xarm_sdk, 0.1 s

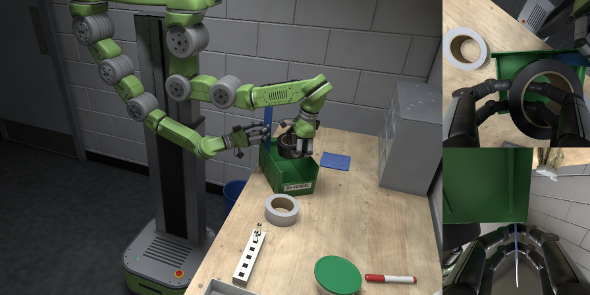R -41 469 170, -64 75 17, -76 -64 -6, 0, tips 18 -6 145, 18 6 146, -18 6 146, -18 -6 146. L 82 608 170, -7 -15 -99, -86 -50 14, 18, tips 17 19 129, 18 -15 130, -18 -17 128, -18 15 129. Camera 1104 737 794, -79 -32 -52, -38 93 1
right.set_servo_cartesian([-41.1, 468.6, 169.9, -19.8, 79.7, 110.5])
right.set_gripper_position(0)
right.move_thumb(18.3, -6.3, 145.4)
right.move_index(18.4, 5.5, 145.9)
right.move_middle(-18.4, 5.6, 145.9)
right.move_ring(-18.4, -6.4, 145.5)
left.set_servo_cartesian([82.0, 608.2, 170.4, 171.9, -5.4, -59.1])
left.set_gripper_position(120)
left.move_thumb(16.9, 19.2, 128.8)
left.move_index(18.4, -14.6, 130.0)
left.move_middle(-18.4, -17.5, 128.3)
left.move_ring(-18.4, 14.9, 129.2)

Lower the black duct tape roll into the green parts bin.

right.set_servo_cartesian([-41.0, 468.1, 168.2, -19.3, 79.8, 111.0])
right.move_thumb(18.4, 24.8, 124.4)
right.move_index(18.4, -37.1, 110.5)
right.move_middle(-18.4, -36.8, 110.7)
right.move_ring(-18.4, 35.6, 111.6)
left.set_servo_cartesian([74.1, 600.2, 149.7, 171.5, -7.4, -60.1])
left.set_gripper_position(22)
left.move_thumb(18.8, 5.4, 121.1)
left.move_index(17.4, 13.4, 106.0)
left.move_middle(-19.4, 5.5, 113.3)
left.move_ring(-19.4, -12.1, 111.2)
